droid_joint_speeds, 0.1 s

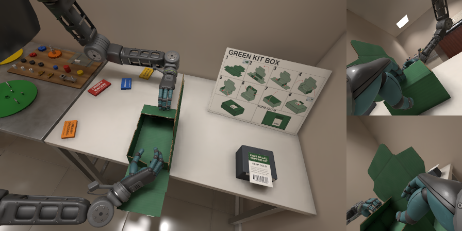R joints 7 22 -24 75 136 -48 -46, 503 -71 889, -9 99 -13, 94 13 32, 38, tips 15 21 124, 21 73 126, 4 74 126, -12 74 122. L joints 10 12 4 81 87 -88 -87, 489 157 881, 9 -61 -79, -11 78 -62, 52, tips 16 -17 124, 21 -84 125, 5 -85 125, -13 -85 122. Torso joints 418. Base. Camera 617 -319 1455, -10 60 -79, 97 24 7

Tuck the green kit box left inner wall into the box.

[0.00, -0.01, 0.00, -0.01, 0.00, 0.00, -0.01, 0.58, 0.003, -0.003, 0.011, 0.000, 0.000, 0.000, 0.000, 0.000, 0.000, 0.000, 0.000, 0.000, 0.03, 0.05, -0.17, -0.03, 0.04, 0.15, 0.05, 0.75, 0.005, -0.060, -0.012, 0.000, 0.039, -0.011, 0.001, 0.035, -0.003, 0.000, 0.000, 0.000, 0.001, 0.000, 0.000, 0.00]
